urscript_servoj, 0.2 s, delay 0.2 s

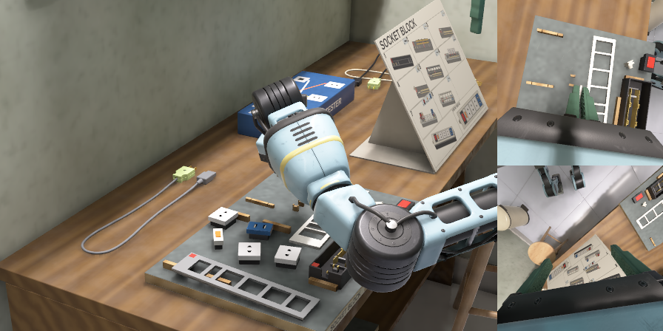R joints 163 -3 -73 65 -61 115 -99, 428 61 324, 0 0 -100, 0 100 0, 110. L joints 40 80 21 101 105 -98 130, 449 494 81, 20 -39 -90, -90 -44 -1, 5. Torso joints 233. Base. Camera -617 1252 733, 77 -47 -42, -52 -85 0
servoj([2.8430, -0.0603, -1.2783, 1.1397, -1.0607, 2.0091, -1.7315]) # right
rq_move(0) # right
servoj([0.6913, 1.4039, 0.3637, 1.7560, 1.8354, -1.7125, 2.2644]) # left
rq_move(243) # left
set_torso([0.233])
set_base([0.000, 0.000, 0.0000])

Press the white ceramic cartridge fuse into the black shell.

servoj([2.8470, -0.0619, -1.2768, 1.1362, -1.0593, 2.0122, -1.7318]) # right
servoj([0.5386, 1.2111, 0.7247, 1.8419, 1.7370, -1.9619, 2.2757]) # left
rq_move(255) # left
set_torso([0.232])
